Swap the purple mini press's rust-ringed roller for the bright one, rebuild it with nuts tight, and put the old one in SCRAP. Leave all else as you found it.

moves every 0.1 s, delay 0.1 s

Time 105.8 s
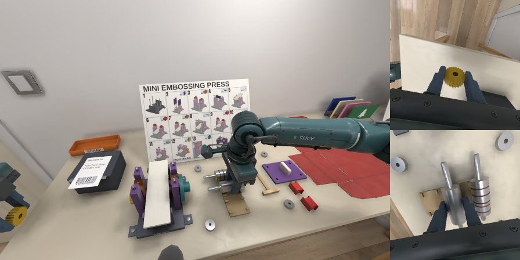C535 R530597316500600501480500598031e604544305 L396593288500600500480500598037e368542218 E492535

R490456499500500499500
R478452497e477474514
R465455495501500498500e464471519
R454462493501500498500e451475522
R448472491500501498500e444479520
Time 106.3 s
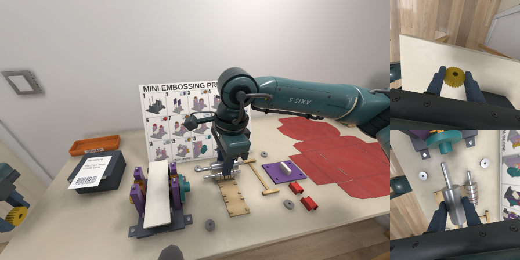C535 R518575315503600501480499598031e594533310 L396593288500600500480500598037e368542218 E492535

R445480491500501498500e441481515
R442487491501500498500e438483510
R442493491501500498500
R446499491
R455507493501500499500
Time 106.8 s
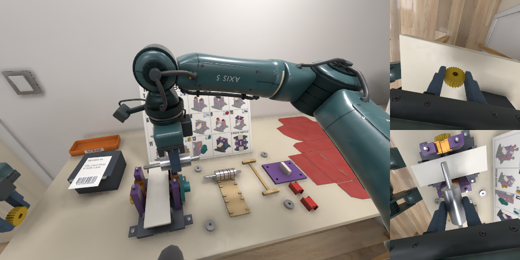C535 R487568309508600502481500598031e561524317 L397593288500600500480500598037e368542218 E492535

R471514496
R487519499
R498516500
hold
R501500500
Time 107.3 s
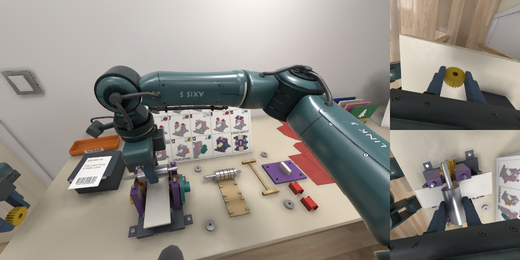C535 R477575307508600503481499598031e547526317 L396593288500600500480500598037e368542218 E492535

hold
hold
R500505500
R500510500499499499500
R500510500
R500507500
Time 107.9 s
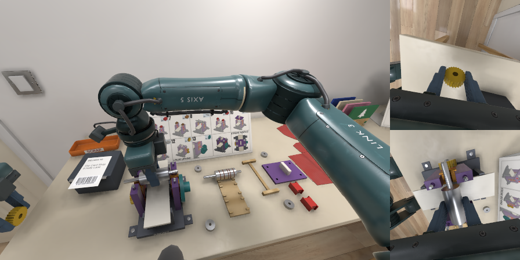C535 R477579307509600502480500598031e547528317 L397593288500600500480500598037e368542218 E492535

R499505500
R499503500
R499502500
R499502499500500501500
R500502499500500503500
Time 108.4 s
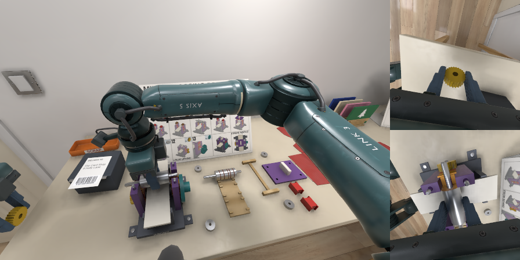C535 R477581307509600502480500598031e546530317 L397593288500600500480500598037e368542218 E492535

R501502500499500505500
R501501500
hold
hold
hold
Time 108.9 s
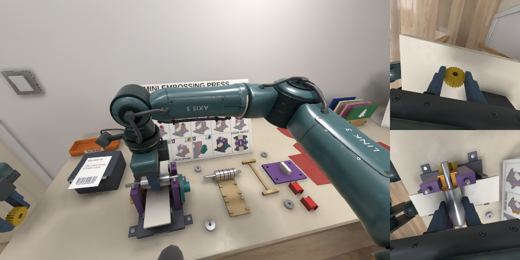C535 R477583307504600501480500598031e549531318 L397593288500600500480500598037e368542218 E492535

hold
R500501500500500502500
R500504500500500504500
R501505500
R501504500
hold
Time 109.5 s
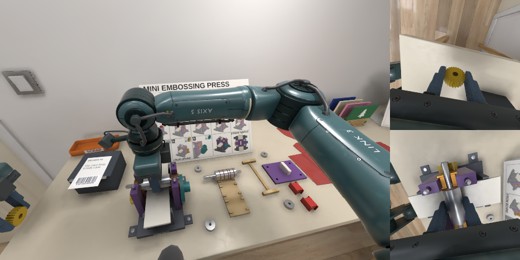C535 R477585307501600501480499598031e551533318 L396593288500600500480500598037e368542218 E492535

hold
R500501500500500500510
R500501500500500500505
hold
hold
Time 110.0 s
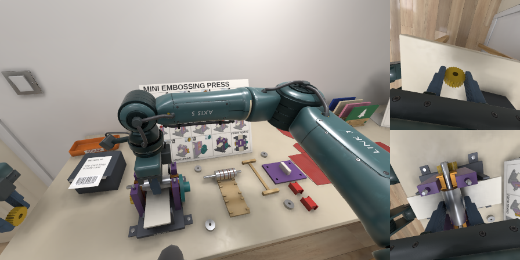C535 R477585307500600501480499598036e551533319 L396593288500600500480500598037e368542218 E492535

R500498500
R500489500
R501478500
R504471500500502500500
R512470500500506500500
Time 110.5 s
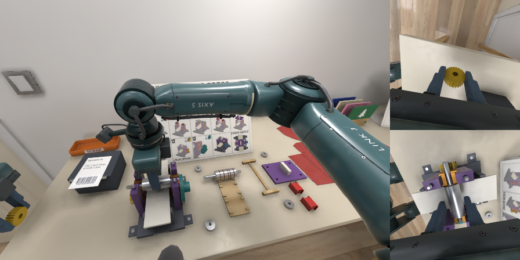C535 R478577307500600501481499598036e552529318 L397593288500600500480500598037e368542218 E492535

R531477500499513500500
R550486499499520500500
R558493499500523500500
R561497499500523500500
R562499498499524499500e564499482
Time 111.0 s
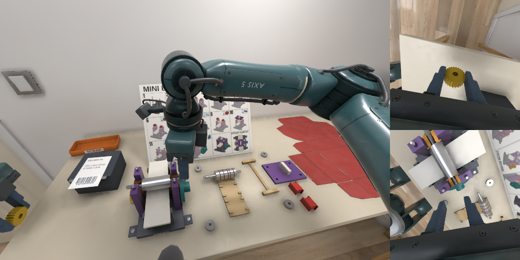C535 R500570307500600501512499599036e570526317 L396593288500600500480500598037e368542218 E492535

R562501498499524499500
R561502499500524499500
R561504499500524499500
R561506498500524500500
R562508498499524500500
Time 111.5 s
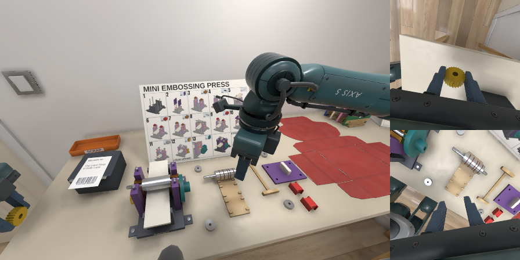C535 R537571307500600501559500581036e611530298 L397593288500600500480500598037e368542218 E492535

R562510499499524499500
R560512499500523499500
R559515499500523499500
R559519499500524499500
R554525499500523499500
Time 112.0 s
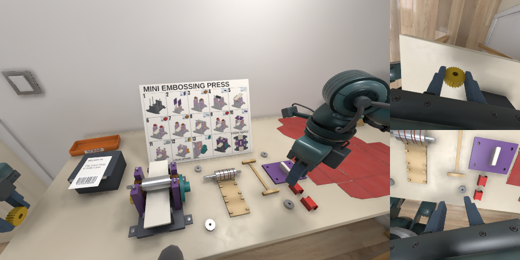C535 R570579307500600500588500547036e632540267 L396593288500600500480500598037e368542218 E492535

R547530499500522499500
R530529499500517499500
R515524500500511500500
R505514500500505500500
hold
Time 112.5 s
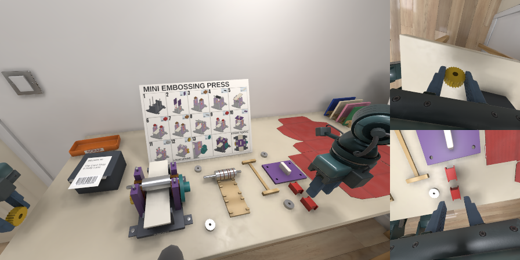C535 R584592306500600500598501521036e636543251 L396593288500600500480500598037e368542218 E492535

hold
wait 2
R500507500
R500515500500501499500
R500520500
R499520500
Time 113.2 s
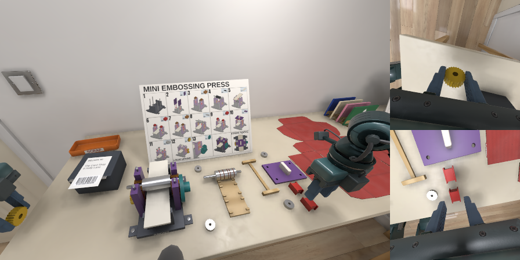C535 R584596306501600500598500520036e636543252 L396593288500600500480500598037e368542218 E492535

R500518500
R500514500
R500508499
hold
R500500500
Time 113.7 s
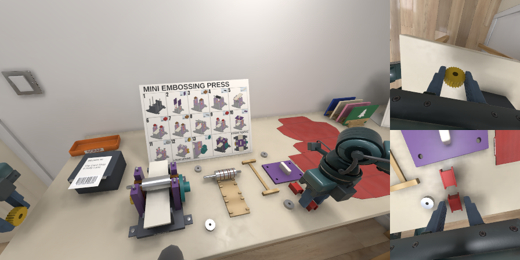C535 R584604306501600500598499520036e636543252 L396593288500600500480500598037e368542218 E492535

hold
R500500500500500500464
hold
hold
hold
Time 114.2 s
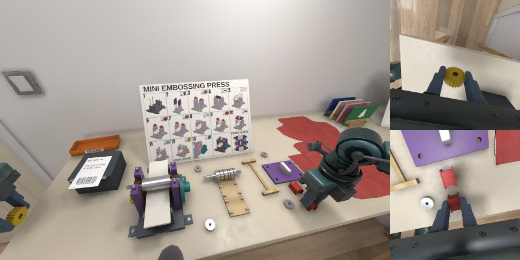C535 R584604306501600500598499520021e636543252 L396593288500600500480500598037e368542218 E492535

R500498500
R499489500
R497477500501500501500
R489465501
R478457501500500502500
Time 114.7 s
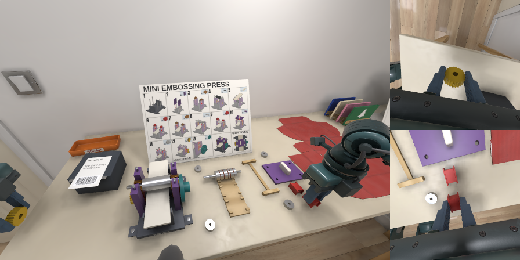C535 R582594306500600501598500520021e635543253 L396593288500600500480500598037e368542218 E492535

R465458501500500502500
R456464501500500503500e489491542
R450472501500500503500e485485547
R446477501501500503500
R444481501
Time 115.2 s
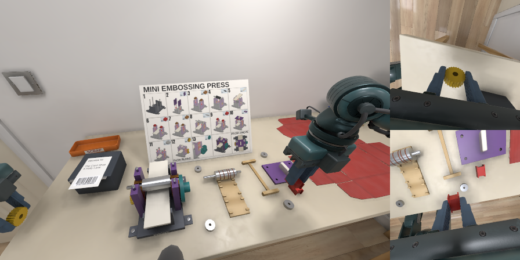C535 R558576306496600502598504520021e628537276 L396593288500600500480500598037e368542218 E492535

R443483500500500503500
R443486500500501503500
R442488501501501503500e458479543
R442491501501500503500
R441492500501500503500
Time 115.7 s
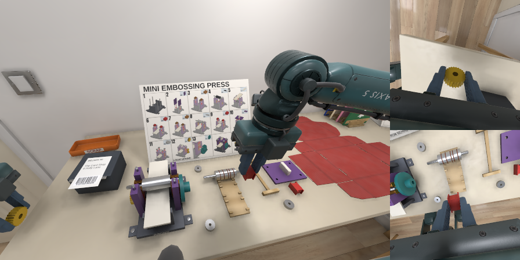C535 R526568306492600503598507519021e605526302 L397593288500600500480500598037e368542218 E492535

R442493500501500503500
R442494501501500503500
R441496501501500503500
R441498501501500503500e447490514
R441499501501500503500e447492510
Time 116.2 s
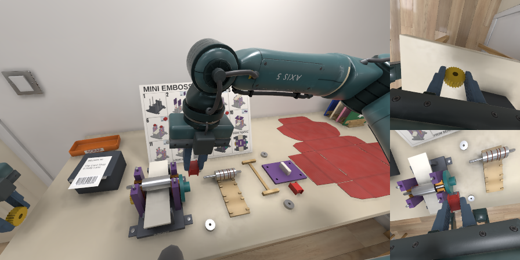C535 R494565305488599505598511519021e575519314 L397593288500600500480500598037e368542218 E492535

R443500502501500503500e449495506
R445502502501500503500
R451506502501500503500
R468511502
R485514501
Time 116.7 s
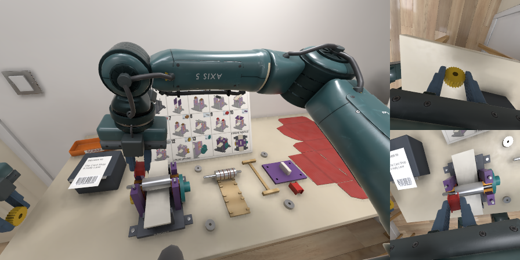C535 R468567305485599506597514519021e553518315 L397593288500600500480500598037e368542218 E492535

R497510501
R500504501
hold
hold
R501503500
R501506500501500501500
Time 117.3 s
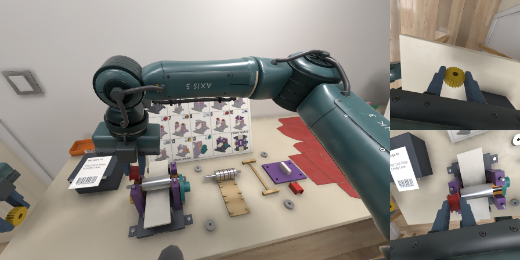C535 R466571306484599506597515519021e549520315 L397593288500600500480500598037e368542218 E492535

R501506500
R500504500
R499503499
R498501499
R498500497
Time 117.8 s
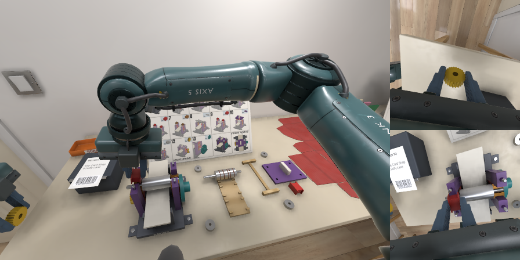C535 R466573305483598507597515519021e549521316 L397593288500600500480500598037e368542218 E492535

R498500496
R498502497499499498500
R498503499497499495500
R498504500495500490500
R498504501495500487500
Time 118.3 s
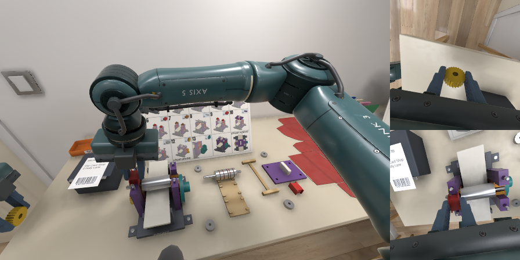C535 R465574305487599505597512520021e547521315 L396593288500600500480500598037e368542218 E492535

R499503501497500491500
R500501500499500497500
hold
hold
R500504500
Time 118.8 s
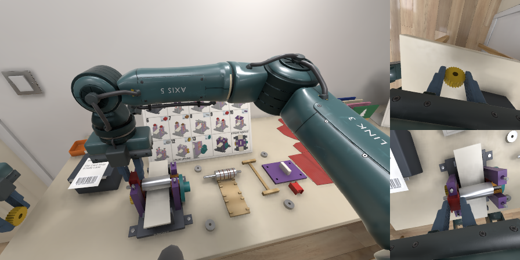C535 R465575305500600500598500519021e540521314 L396593288500600500480500598037e368542218 E492535

R500508500
R500510500
R500509500
hold
hold
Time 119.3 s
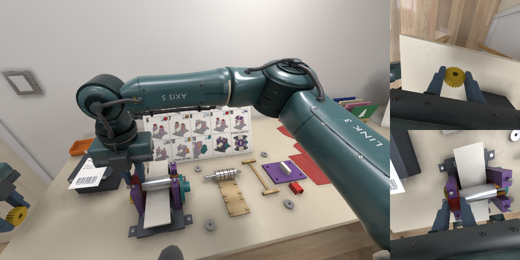C535 R465578305500600500598500519021e540523315 L396593288500600500480500598037e368542218 E492535

hold
R500500500500500500515
hold
hold
hold
hold
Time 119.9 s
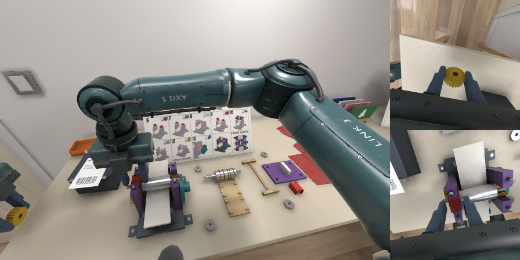C535 R465579305500600500598500519036e540523315 L396593288500600500480500598037e368542218 E492535

hold
R500494500
R500483500
R511479502
R531484503
R548490505
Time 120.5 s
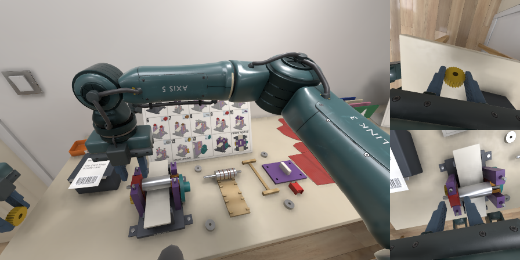C535 R467573305500600500598500519036e542520314 L397593288500600500480500598037e368542218 E492535

R557495506
R561498507
R560500506
R561501506
R561502506
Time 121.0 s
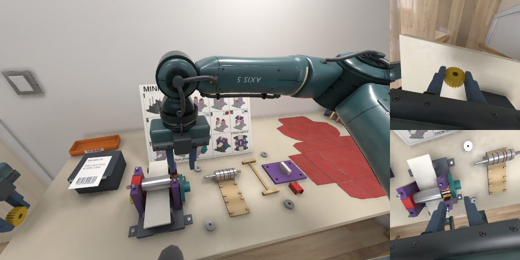C535 R497570309499600501598500519036e573521315 L396593288500600500480500598037e368542218 E492535

R562504506
R562505507
R561506507e554512467
R560507506
R561508506
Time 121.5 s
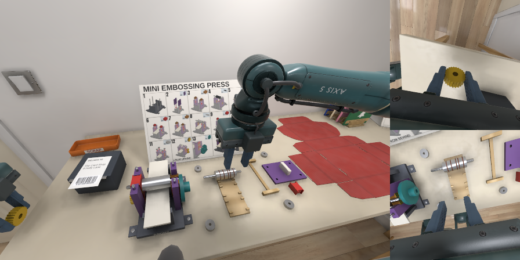C535 R534572313499600500598501520036e611529298 L397593288500600500480500598037e368542218 E492535

R560510506
R559512506501500499500
R559515507
R557520506
R553526505
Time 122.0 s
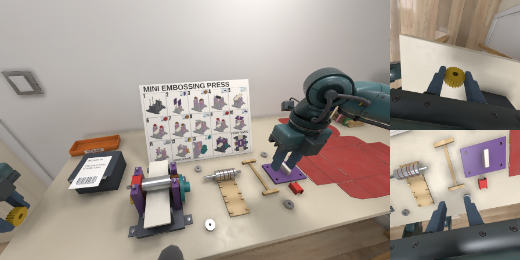C535 R564578317499600501598501520036e627538278 L396593288500600500480500598037e368542218 E492535

R541528504
R524526503500499499500
R510518502
R503508501
hold
